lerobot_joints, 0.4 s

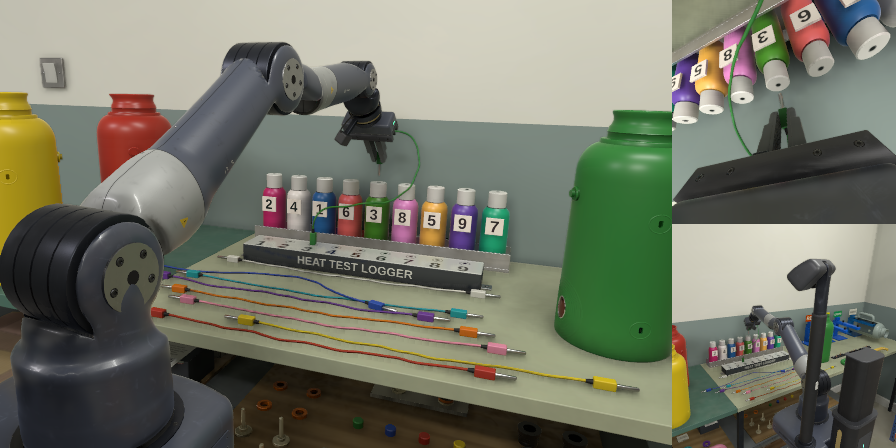R joints 6 64 19 0 55 1, 858 -82 237, 66 -7 -75, 11 99 0, 12. Torso joints 432. Base. Camera -302 -375 375, 92 31 -25, 33 -94 2
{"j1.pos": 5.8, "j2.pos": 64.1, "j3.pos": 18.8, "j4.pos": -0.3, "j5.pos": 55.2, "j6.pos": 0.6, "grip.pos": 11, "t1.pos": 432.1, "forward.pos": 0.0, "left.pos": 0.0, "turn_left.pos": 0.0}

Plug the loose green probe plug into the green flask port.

{"j1.pos": 5.8, "j2.pos": 64.0, "j3.pos": 20.1, "j4.pos": -0.2, "j5.pos": 54.1, "j6.pos": 0.7, "grip.pos": 0, "t1.pos": 432.1, "forward.pos": 0.0, "left.pos": -0.1, "turn_left.pos": 0.0}
